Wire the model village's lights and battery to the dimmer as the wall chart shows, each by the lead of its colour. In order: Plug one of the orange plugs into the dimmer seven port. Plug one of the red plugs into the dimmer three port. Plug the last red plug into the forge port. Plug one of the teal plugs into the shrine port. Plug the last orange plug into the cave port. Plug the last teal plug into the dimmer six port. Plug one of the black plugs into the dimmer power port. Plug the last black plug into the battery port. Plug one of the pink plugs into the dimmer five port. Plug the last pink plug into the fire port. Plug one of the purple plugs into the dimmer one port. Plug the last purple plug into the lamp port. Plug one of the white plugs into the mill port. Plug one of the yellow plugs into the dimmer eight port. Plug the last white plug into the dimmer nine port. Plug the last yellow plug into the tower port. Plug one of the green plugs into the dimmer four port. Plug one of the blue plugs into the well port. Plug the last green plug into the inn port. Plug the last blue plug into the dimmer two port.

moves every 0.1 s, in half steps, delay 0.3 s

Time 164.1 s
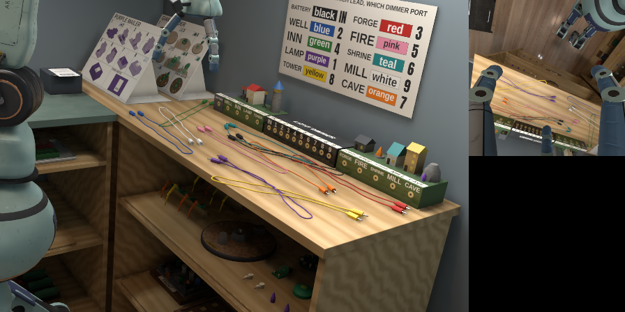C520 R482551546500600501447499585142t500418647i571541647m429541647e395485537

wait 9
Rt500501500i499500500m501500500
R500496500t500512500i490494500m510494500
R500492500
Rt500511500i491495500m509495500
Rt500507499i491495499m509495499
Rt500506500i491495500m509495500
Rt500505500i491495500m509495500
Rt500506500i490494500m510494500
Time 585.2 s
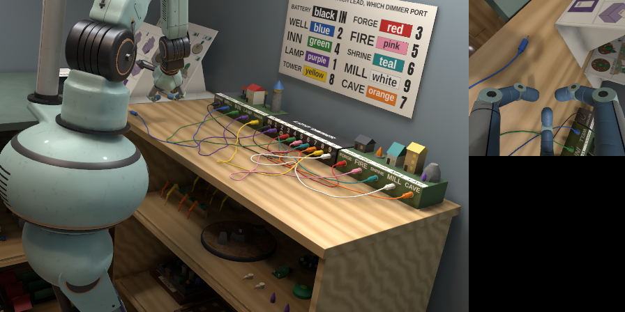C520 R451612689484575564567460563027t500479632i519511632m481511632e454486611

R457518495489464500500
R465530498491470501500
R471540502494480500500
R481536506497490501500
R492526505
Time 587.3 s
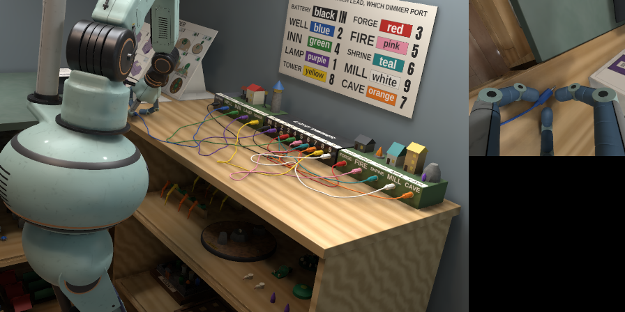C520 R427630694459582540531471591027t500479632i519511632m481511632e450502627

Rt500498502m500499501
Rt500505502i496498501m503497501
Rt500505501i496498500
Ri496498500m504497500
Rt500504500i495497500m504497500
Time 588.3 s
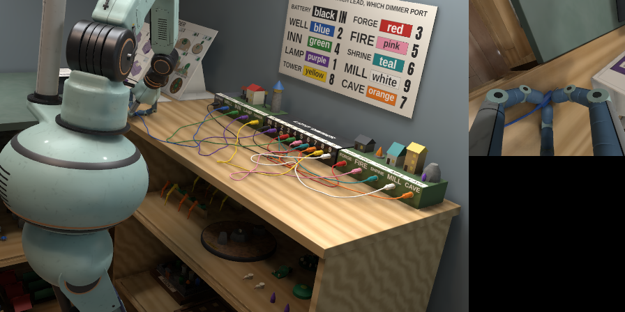C520 R427631694459582539531472591015t500486632i514508633m486509633e450502628

hold
Rt500503498
R502496501t500503498i498499499m504496497
R502486501t500504498i498499500m505496496
R500476500i500500501m504496497
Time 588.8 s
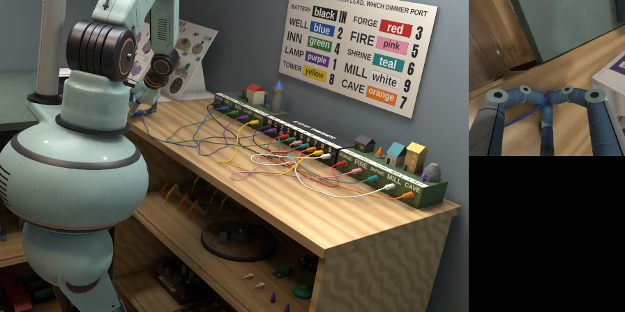C520 R427631694459582540531471591011t500486632i511506631m488508632e450502628

R498472499t500503498i501501502m503496497
R500474500
R500476500
R500486500
hold
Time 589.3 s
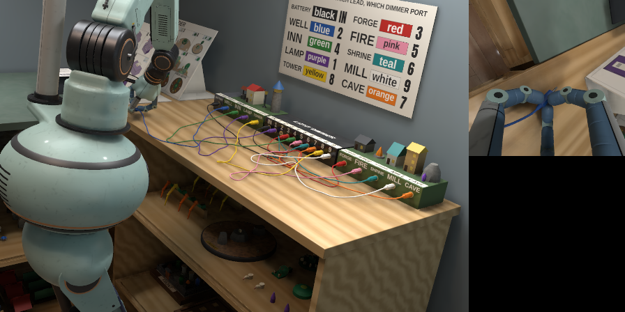C520 R427627694459582540531471591010t500486632i509505630m488508632e449499626

hold
R507486498
R515470495
R531454484501508503500
R552442474502518505500m503495497
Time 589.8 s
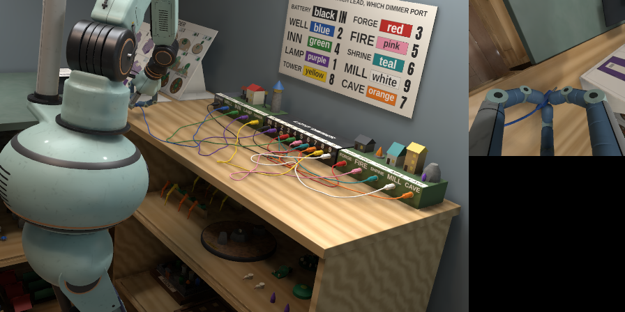C520 R427623694459582540531471591011t500486632i510506631m488508632e449497624

R573436463504528508500
R588440456503538510500
R597446450504544512500t500504497m503494497
R600452447504546512500t500505497i500499500m504494496
R602460448507548511500i499499500m505494496
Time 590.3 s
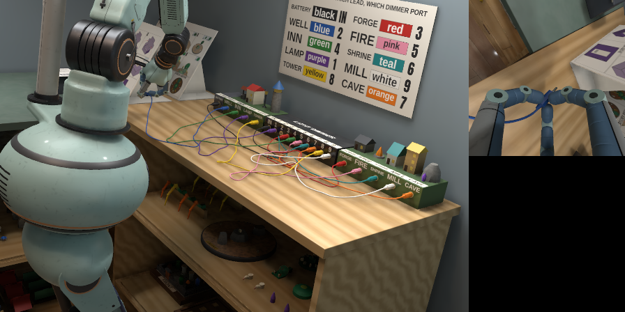C520 R439610689462580547543471585011t500486632i510506631m487508632e453487613

R604468448507548511500
R606474447504548512500
R607482445504550512500
R607492445506552513500
R609500446506552513500
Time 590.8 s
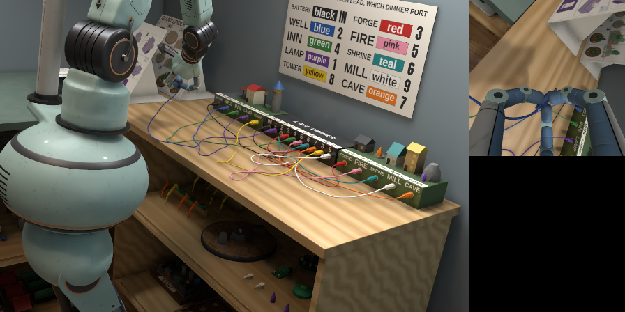C520 R467598676478573564578474557010t500486632i510505632m487507632e460477595

R611510447505552510500
R608518448505550510500
R608526448507550511500
R606534449507550511500
R605544451504550512500t500505496i501500500m505494495
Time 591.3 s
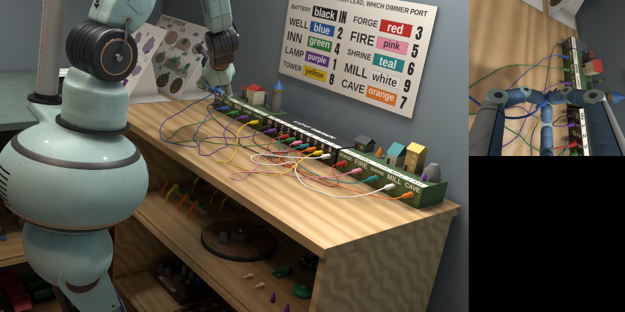C520 R495595663499569573597483518010t500487632i510505632m487507632e468475586

R602550454504548512500
R594554458505544510500
R583554466504540508500
R549548499502530505500
R516538533501520503500
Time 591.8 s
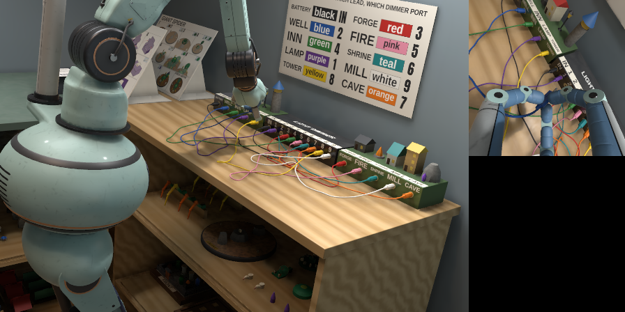C520 R527605647527566570595496468010t500487632i510505631m487507632e482483585

R493530555
R486528561
R501532549t500504497i500500501m504495496
R516536533500500500500t500503498m504496497
R518530519
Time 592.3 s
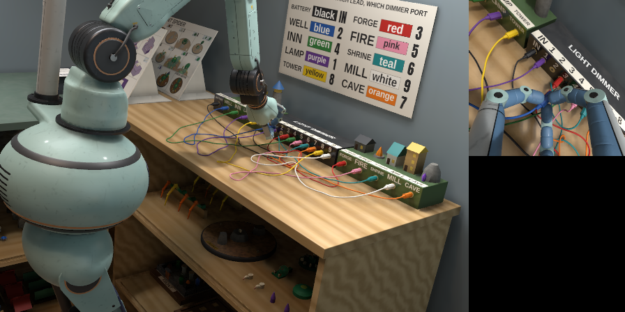C520 R539617649539566564584502446011t500487632i511505631m487507632e490493592

R515520512t500503499i497499498m505497498
R508510507
hold
hold
hold
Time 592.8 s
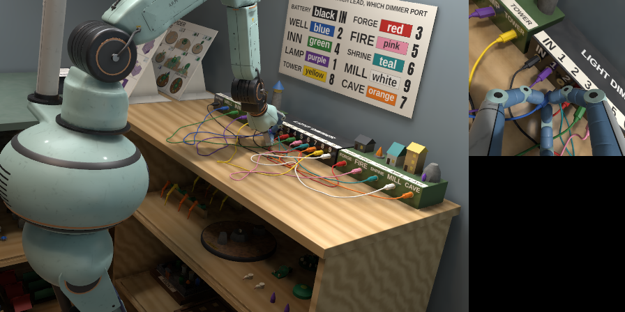C520 R541625658539567563584502446011t500486632i511505632m487507632e493501598

R507498505
R512498509502498501500
R512500509
R511500506t500505497i498499499m506496496
R509500505i497498499
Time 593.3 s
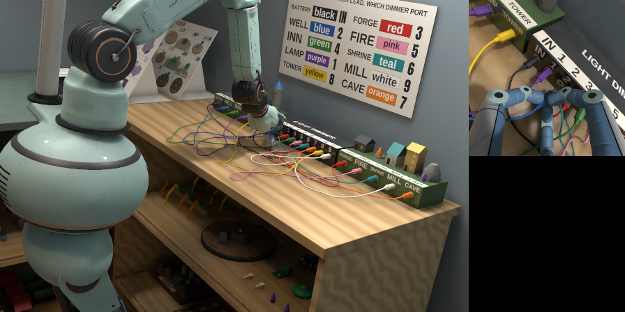C520 R542625658539566564584502446009t500486633i508505630m488508633e493502599

R505500504501500498500t500506497i497498498m507496495
R503500503505504491500
R502498501510510484500m508496495
R503498499512514483500
R503496499512514483500
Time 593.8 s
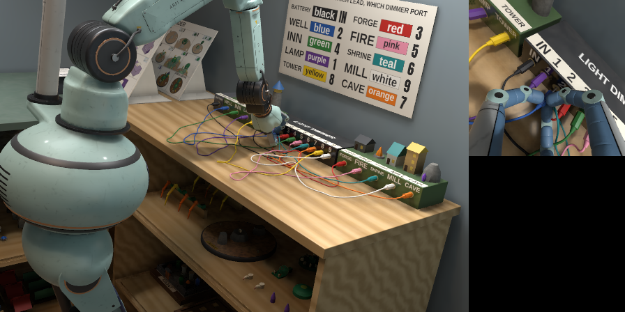C520 R544625660539566564585502447008t500486633i507504630m487507633e494503599

R502496501513514481500
R502498501511512483500
R502498501507508488500
hold
hold
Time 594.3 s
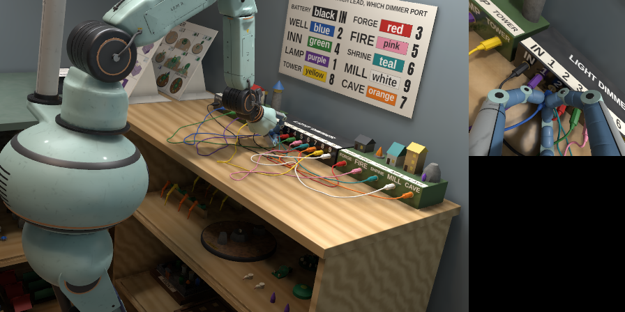C520 R545624660555552565578497437007t500487633i505503628m488508633e494507603

Rt500506496i498499500m508494495
Rt500507496i498499499m509494494
R506500502
hold
R508498503
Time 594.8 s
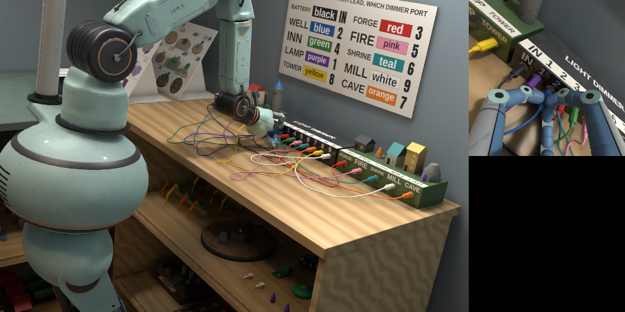C520 R545624660560547565575494435007t500487633i505503628m488508633e493509605

R509498505
hold
R509500505
hold
hold
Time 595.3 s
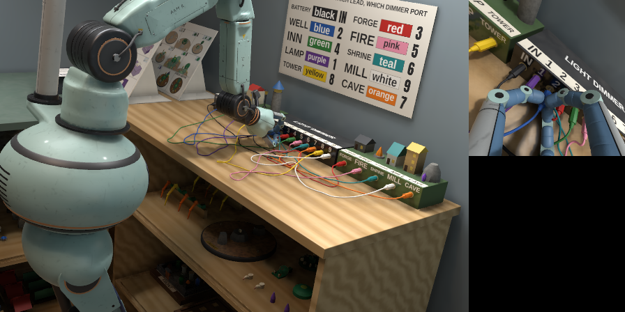C520 R545624660560547565575494435006t500487633i505503628m488508633e494509605

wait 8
R502500501t500506496i499500500m508494495
R500500500t500502497i504502502m504497497
Rt500498499i508505504m499499499
Rt500497499i509505504m498500499
Rt500497500m497500500
Rt500498500
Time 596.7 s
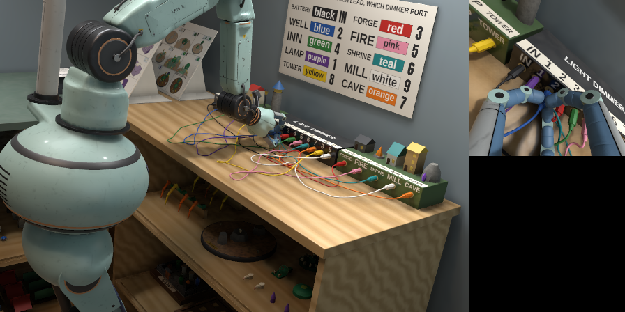C520 R545624660560547565575494435007t500487633i505503628m488508633e494509605

hold
R499500497t500499500
R492500493
R487500489
R488502491503496499500t500501500m500501500
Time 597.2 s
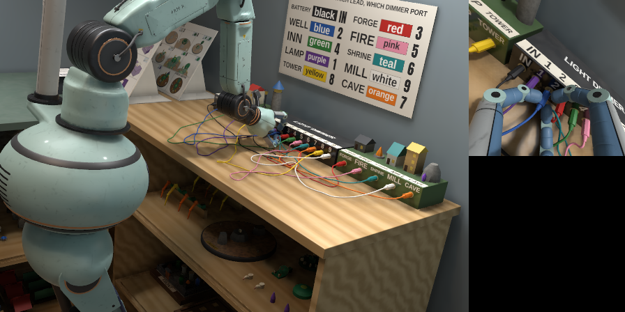C520 R546624660560547565575494435017t500483632i514508632m485508633e494509605

R489504496503492499500
hold
hold
hold
Rt500505500i496498500m504497500
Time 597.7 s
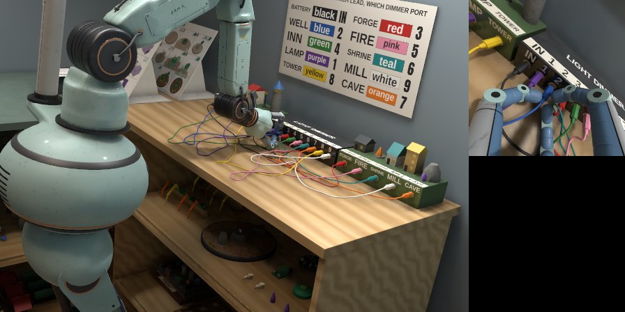C520 R543624658558546567577494437017t500483632i514508632m486509633e494509604

hold
Rm504496500
Rt500504500i496498500m504497500
R500500500t500504500i496498500m504497500
Rt500502500i496498500m502498500
Rt500499500i496498500m500499499
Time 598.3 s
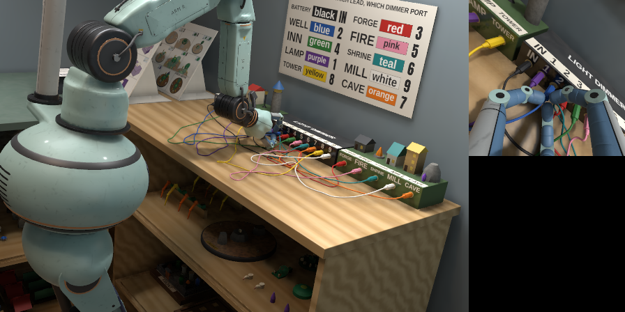C520 R543625658558546567578494437008t500488632i511506632m490507633e495510604

Ri496498500
Ri496498500
Ri496498500
Ri496497500
Rt500502499i499499499m502499499
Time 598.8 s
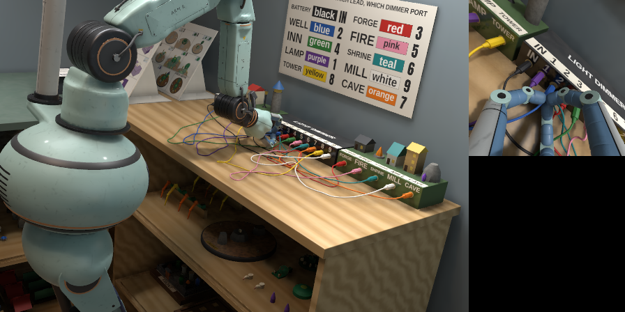C520 R543625658558546567578494437003t500489633i506503632m491506633e495510604

Rt500504498i497498497m505497497
Rt500505497i497498496m506497496
R503500503t500504498i497498497m505497497
R510500508
R516500510i497498498
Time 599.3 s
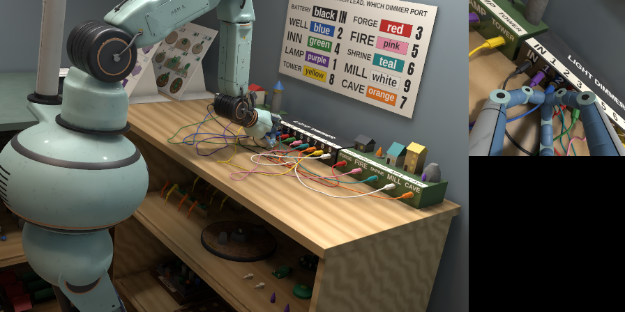C520 R543625658558546567578494437002t500489633i504502633m490505633e495510604

R517500511t500505497i496498498m506497496
R517500512501500498500m507496496
R517500512t500506496i495497497m508496495
R517500512t500505497i496498498m506497496
Rm506497497
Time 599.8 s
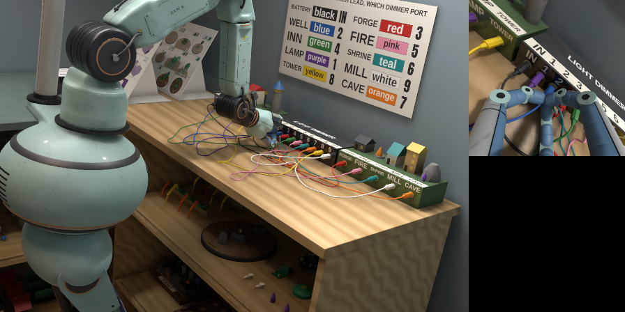C520 R543625659557547567578495437001t500488633i503501631m490505633e495510604

R511502510t500506497m507497496
Rt500505498m507497497
hold
hold
R505502504
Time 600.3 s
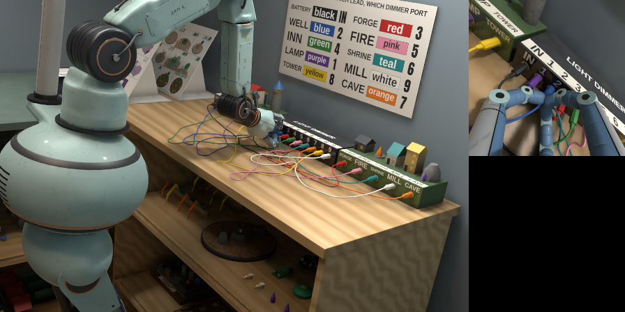C520 R545624660558546567578494438002t500488633i503501631m490505632e495510604

R499502502i497499499m506497497
R499502502t500502498i500501499m504499497
Rt500498499i507504501m499501499
Rt500494499i511507501m495503499
Rt500494500i511506502m494503500
Ri509505502m494503501
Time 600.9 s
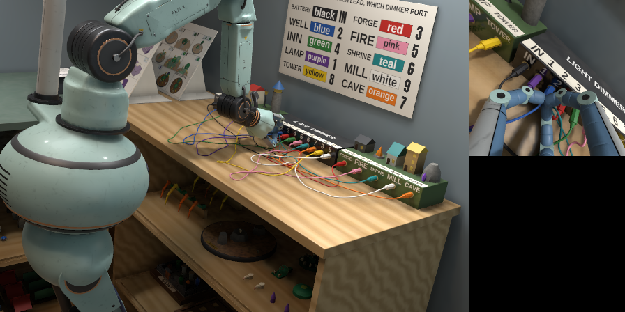C520 R544624660558546567578494437001t500489633i503502631m490506633e495510604

Ri504502501m495503501
Rm495502501
hold
R497502497
R494500494
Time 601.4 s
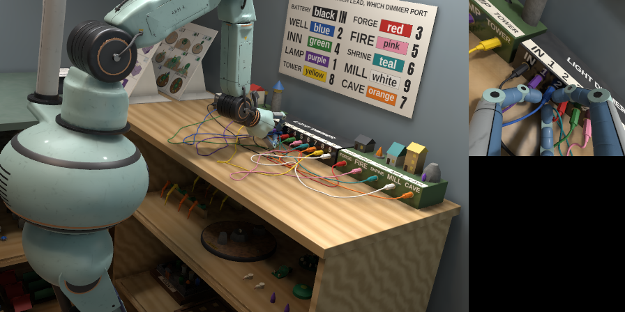C520 R544624660558546567578494437018t500483632i515509633m486509632e495510604

R485498488
R480494484
R487494489
R495498496m499499501
Rm501499500
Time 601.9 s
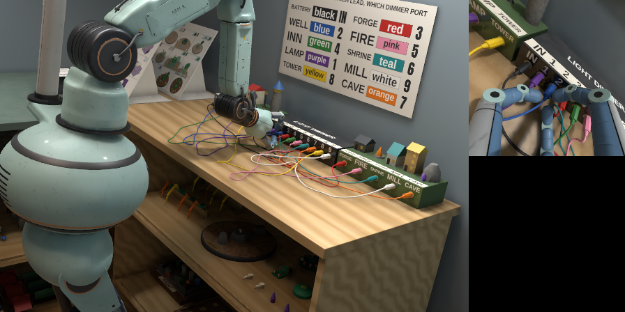C520 R543624659558546567578494438020t500483632i515509633m484510633e494509604

Rm502499500
hold
Rt500496501i503502500m498501500
R494492494
R484484486t500497500i503502500
R470472472
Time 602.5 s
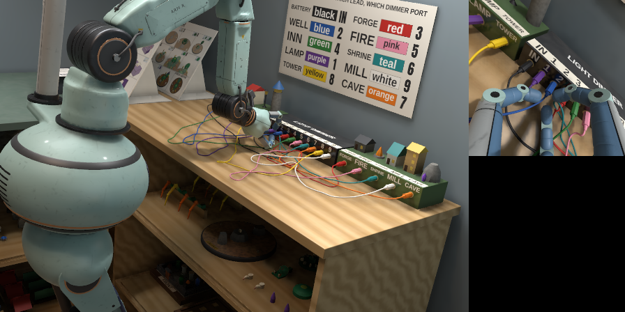C520 R541624657558546567578494437020t500482632i515509633m484509633e494508604

R461462460498498499500t500495500i505503500m496503500
R465456443492490497500t500487503i512507503m488507503
R474458425488482493500t500487504
R487462408480474491500
R495468396474466489500
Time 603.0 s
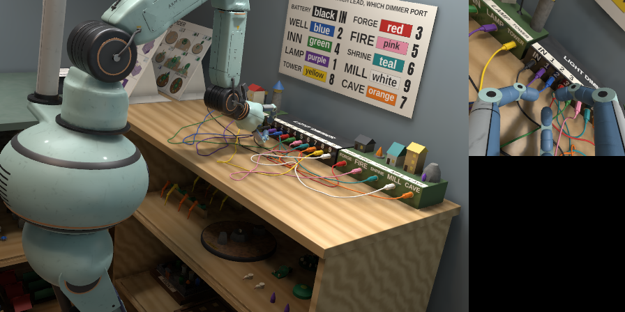C520 R534617650557546568579493439030t500477633i520512633m480511633e491502601

R500476389472464488500t500499500
R501486386471462487500
R500496389471462487500
R501502396472466488500
R503506422479474492500
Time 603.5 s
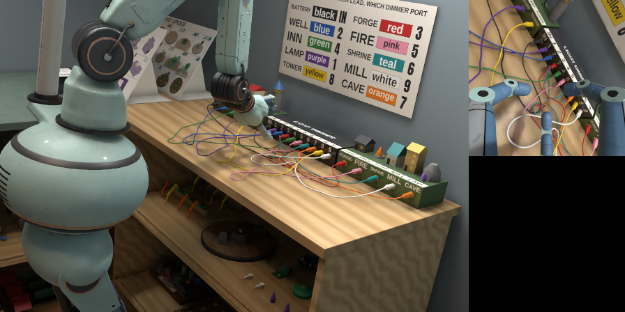C520 R531608624543556571590474465053t500465636i530517636m470517636e491488578

R502506448487484495500
R501504475492492497500
hold
hold
hold
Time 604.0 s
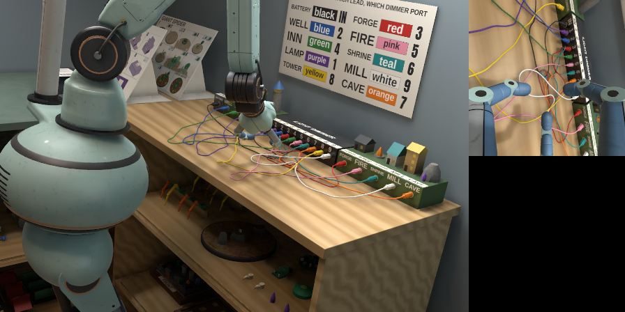C520 R531609602532565569592462493053t500465636i530517636m470517636e490483561

hold
R501500498
hold
hold
hold
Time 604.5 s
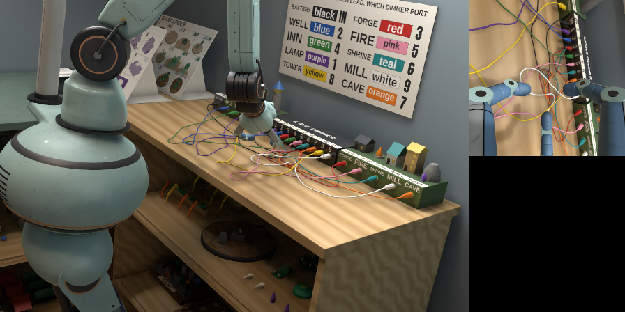C520 R531609602531566568592462494053t500465636i530517636m470517636e490483560

hold
hold
hold
hold
hold
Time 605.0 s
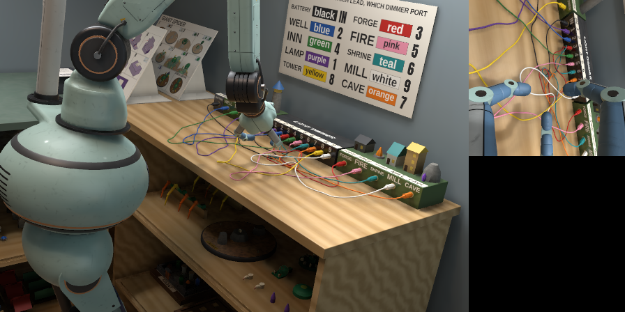C520 R531609602531566568592462494053t500465636i530517636m470517636e490482560

done
